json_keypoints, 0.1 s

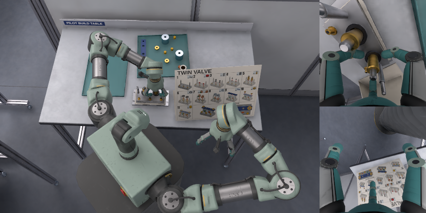R 356 -141 289, 0 0 -100, 0 100 0, 142, tips 0 -82 147, 71 41 147, -71 41 147. L 384 307 48, 0 0 -100, 67 74 0, 43, tips 0 30 133, 26 -14 133, -26 -14 133. Base. Camera -85 -329 1436, 28 36 -89, 77 -64 -2
{"right": {"points": [355.9, -140.5, 409.4, 355.5, -221.6, 289.4, 355.5, -59.5, 289.4], "thumb": [0.0, -81.8, 146.7], "index": [70.7, 40.8, 146.7], "middle": [-70.7, 40.8, 146.7]}, "left": {"points": [383.5, 307.1, 168.5, 405.2, 330.6, 48.6, 362.7, 284.0, 48.3], "thumb": [0.0, 30.1, 133.0], "index": [25.6, -14.4, 132.9], "middle": [-25.6, -14.0, 132.7]}, "base": [0.0, 0.0, 0.000]}

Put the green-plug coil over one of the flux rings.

{"right": {"points": [355.9, -140.5, 409.4, 355.5, -221.6, 289.4, 355.4, -59.5, 289.4]}, "left": {"points": [383.7, 307.4, 172.0, 405.4, 330.8, 52.1, 362.9, 284.3, 51.9], "thumb": [0.0, 29.1, 133.0], "index": [25.5, -14.1, 132.8], "middle": [-25.7, -14.4, 132.7]}}
